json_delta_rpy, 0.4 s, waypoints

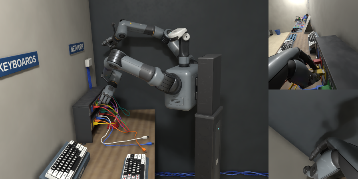R 704 -31 559, 84 35 -42, 26 -93 -27, 9, tips 26 28 124, 25 64 125, 6 44 75, -13 40 67. L 523 275 205, 41 34 -85, 61 -79 -2, 0, tips 22 -39 123, 25 -65 125, 6 -43 75, -13 -40 67. Base. Camera -502 1408 674, 54 -81 -25, -84 -54 -5

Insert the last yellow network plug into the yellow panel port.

{"right": {"position": {"x": 1.0, "y": 0.4, "z": -0.5}, "thumb": {"thumb_x": -0.8, "thumb_y": -0.4, "thumb_z": 0.0}, "middle": {"middle_x": 0.0, "middle_y": 0.3, "middle_z": 0.3}, "ring": {"ring_x": 0.1, "ring_y": 0.3, "ring_z": 0.1}}, "left": {"position": {"x": 2.4, "y": 1.4, "z": -1.0}, "rotation": {"roll": 0.0, "pitch": -0.1, "yaw": -0.1}, "grip": 0.18, "thumb": {"thumb_x": 7.8, "thumb_y": 21.0, "thumb_z": -0.4}, "index": {"index_x": 0.0, "index_y": 0.0, "index_z": -2.0}, "ring": {"ring_x": 0.1, "ring_y": 0.0, "ring_z": -0.1}}, "base": {"forward": 0.3, "left": 0.0, "turn_left": 0.0}}
